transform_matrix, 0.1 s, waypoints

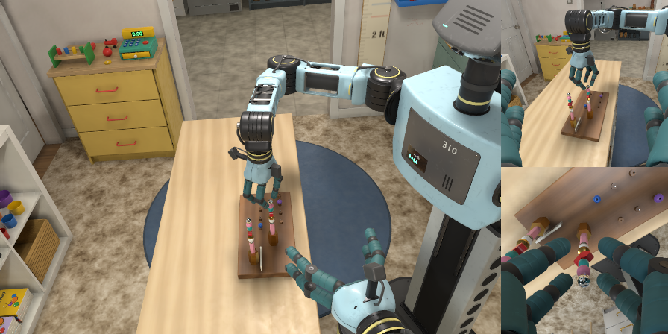R 446 -204 195, 0 0 -100, -85 -53 0, 22, tips 19 -19 131, 19 19 131, -19 19 131, -19 -19 131. L 483 155 407, -14 -99 -10, -99 15 -8, 112, tips 19 66 131, 19 -66 131, -19 -66 131, -19 66 131. Base. Camera 720 483 943, -26 -71 -66, -91 41 -9
right matrix: 0.527 -0.850 -0.001 0.446 -0.850 -0.527 -0.002 -0.204 0.001 0.001 -1.000 0.195; gripper: 0.022; thumb: 0.019 -0.019 0.131; index: 0.019 0.019 0.131; middle: -0.019 0.019 0.131; ring: -0.019 -0.019 0.131
left matrix: -0.095 -0.986 -0.138 0.483 -0.088 0.146 -0.985 0.155 0.992 -0.082 -0.101 0.407; gripper: 0.112; thumb: 0.019 0.066 0.131; index: 0.019 -0.066 0.131; middle: -0.019 -0.066 0.131; ring: -0.019 0.066 0.131
base: 0.000 0.000 0.000

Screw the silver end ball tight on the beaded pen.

right matrix: 0.521 -0.854 -0.002 0.446 -0.854 -0.521 -0.004 -0.203 0.002 0.004 -1.000 0.194; gripper: 0.021; thumb: 0.019 -0.017 0.131; index: 0.019 0.017 0.131; middle: -0.019 0.016 0.131; ring: -0.019 -0.017 0.131
left matrix: -0.096 -0.986 -0.138 0.484 -0.089 0.146 -0.985 0.156 0.991 -0.083 -0.101 0.407
